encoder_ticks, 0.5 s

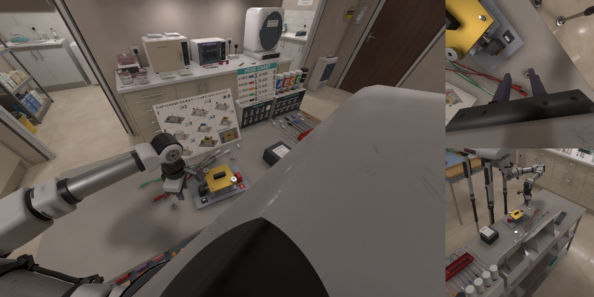R joints -43 97 85 137 82 89 43, 538 -142 105, 1 0 -100, -69 73 0, 36. Torso joints 654. Base. Camera 230 -56 599, 53 -49 -69, -68 -73 0
1555,3152,3010,3602,2975,3056,2540,36,654,0,0,2048

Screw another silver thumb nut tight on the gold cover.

1471,3121,3107,3603,3069,3015,2194,36,654,0,0,2048
